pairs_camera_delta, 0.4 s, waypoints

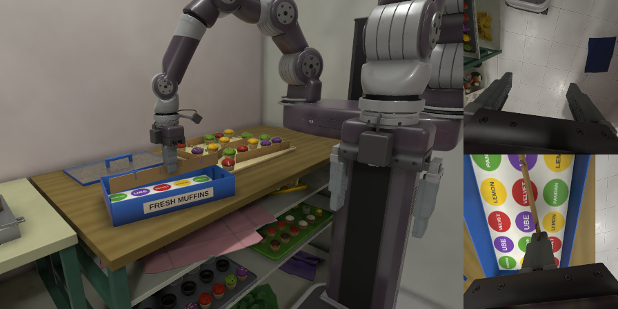R -171 37 793, 2 96 28, 66 20 -72, 2. L 195 77 383, 2 96 28, 72 18 -67, 94. Base. Camera 358, -2 -96 -28

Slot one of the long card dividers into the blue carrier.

R: position x=-1 y=+13 z=+5 rotation rx=+0.1 ry=+2.2 rz=+1.1 grip=-2 | L: position x=+0 y=+0 z=+0 | base forward=+0 left=+0 turn_left=+0.0
